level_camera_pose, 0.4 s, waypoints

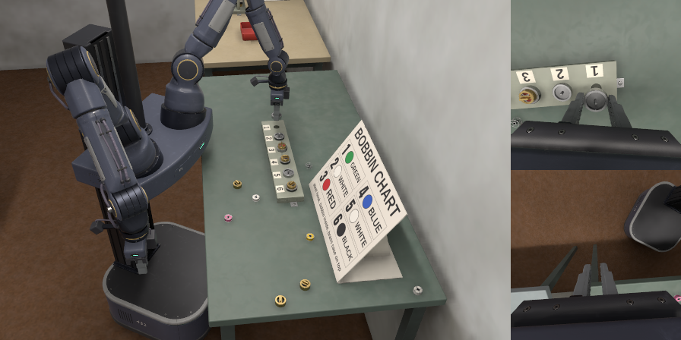R -281 992 797, 0 100 0, -11 0 99, 15. L 85 1069 1597, 0 100 0, 7 0 100, 39. Base. Camera 1155, 0 65 76, 100 0 0
R430748449500600500489500599015 L521767649500600500507500600039 B500500500

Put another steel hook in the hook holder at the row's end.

L521772650500600500507500600030
